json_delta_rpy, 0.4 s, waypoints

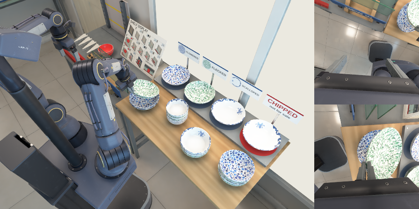R 447 30 172, 19 -5 -98, 95 -25 20, 4. L 330 309 383, 0 0 -100, 0 -100 0, 110. Base. Camera -150 -604 1084, 50 38 -78, 56 -83 -5

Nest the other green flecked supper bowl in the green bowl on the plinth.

{"right": {"position": {"x": 105.7, "y": -118.4, "z": 11.0}, "rotation": {"roll": 0.0, "pitch": -0.8, "yaw": -11.0}, "grip": 0.00}, "left": {"position": {"x": 0.0, "y": -0.2, "z": 0.0}, "rotation": {"roll": 0.1, "pitch": -0.1, "yaw": 0.0}}}
